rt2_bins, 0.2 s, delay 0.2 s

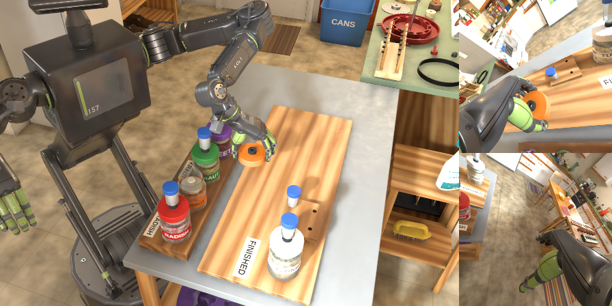R 359 -352 280, 0 0 -100, 100 0 0, 96, tips 15 -12 123, 21 106 124, 4 106 125, -13 107 122, -28 104 102. L 472 216 157, 0 1 -100, -69 -73 -1, 72, tips 14 -5 125, 21 -91 126, 4 -94 125, -12 -92 121, -28 -90 109. Base. Camera 1112 -414 991, -56 48 -68, 65 76 0

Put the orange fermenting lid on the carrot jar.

0 128 128 128 128 128 128 0 128 128 128 128 128 128 128 128 128 128 128 128 128 128 128 116 91 135 127 129 141 110 130 111 123 127 137 128 128 133 127 128 130 128 128 128 128 128 128 128
